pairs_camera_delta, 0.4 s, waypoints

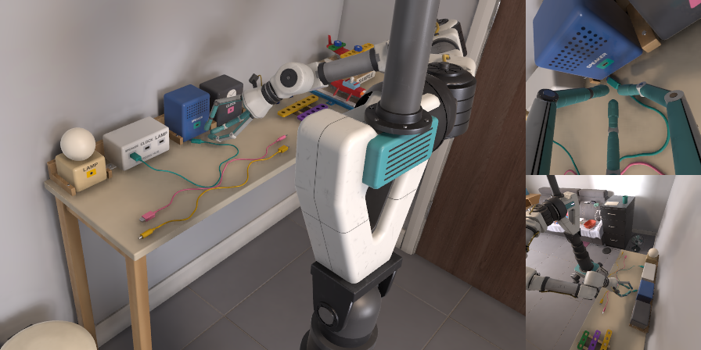R -144 -122 1500, -77 43 47, 61 71 36, 14, tips 0 -14 200, 11 7 199, -12 7 199. Base. Camera 831, 8 -81 -58

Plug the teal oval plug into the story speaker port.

position x=-10 y=+5 z=+6 rotation rx=+0.2 ry=-1.8 rz=-1.4 grip=+1 thumb thumb_x=+0 thumb_y=+0 thumb_z=+0 index index_x=+1 index_y=+0 index_z=+0 middle middle_x=+0 middle_y=+0 middle_z=+0
